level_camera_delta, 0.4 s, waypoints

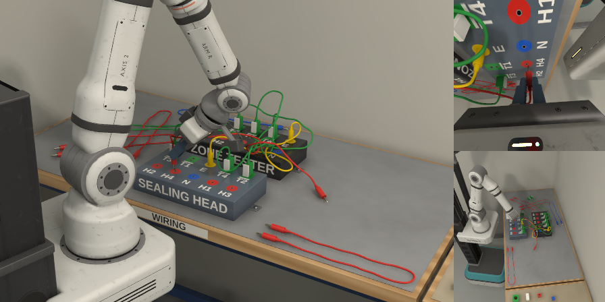R -99 704 1453, -55 78 30, -50 -1 -87, 10. Base. Camera 805, 1 43 90, 100 -2 0

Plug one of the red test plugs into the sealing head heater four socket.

R501494503500500500490 B500500500
